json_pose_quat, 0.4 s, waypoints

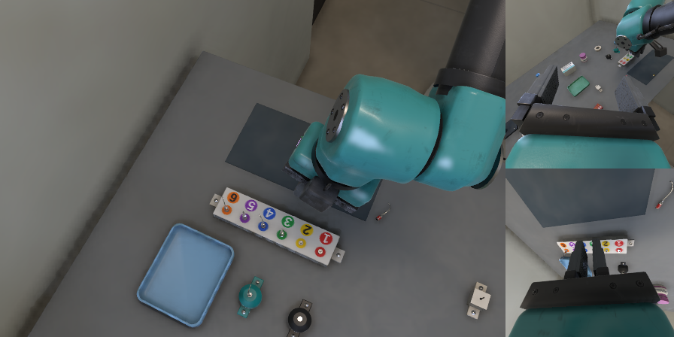R 811 29 78, 16 -20 -97, -44 87 -25, 12. L 559 246 293, 97 -7 -24, -17 -89 -42, 94. Camera 968 188 656, -17 -35 -92, -83 55 -6
{"right": {"position": [0.811, 0.029, 0.078], "rotation": [0.057, -0.233, 0.964, -0.115], "gripper": 0.012}, "left": {"position": [0.559, 0.246, 0.293], "rotation": [0.117, -0.762, 0.204, -0.603], "gripper": 0.094}}

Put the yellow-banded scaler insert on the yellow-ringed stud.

{"right": {"position": [0.769, 0.012, 0.081], "rotation": [-0.056, -0.461, 0.839, -0.284], "gripper": 0.032}, "left": {"rotation": [0.117, -0.762, 0.203, -0.603]}}
